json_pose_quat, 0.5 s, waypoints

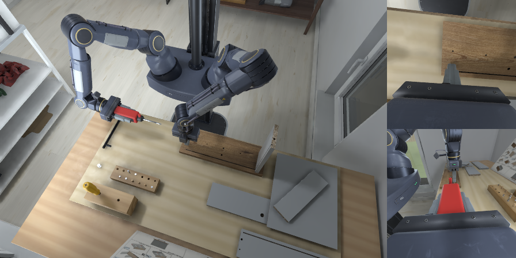R 400 -180 136, -1 98 -19, 100 1 2, 42. L 415 92 57, 1 1 -100, 0 100 1, 0. Base. Camera 856 279 988, -48 -17 -86, -30 95 -2
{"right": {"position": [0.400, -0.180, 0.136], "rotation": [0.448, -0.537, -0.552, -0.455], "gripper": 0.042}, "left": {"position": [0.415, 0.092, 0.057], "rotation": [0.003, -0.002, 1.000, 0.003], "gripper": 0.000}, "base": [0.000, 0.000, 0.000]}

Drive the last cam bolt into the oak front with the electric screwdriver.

{"right": {"rotation": [0.448, -0.536, -0.552, -0.455], "gripper": 0.032}, "left": {"position": [0.414, 0.093, 0.049], "rotation": [0.000, -0.002, 1.000, 0.004]}}
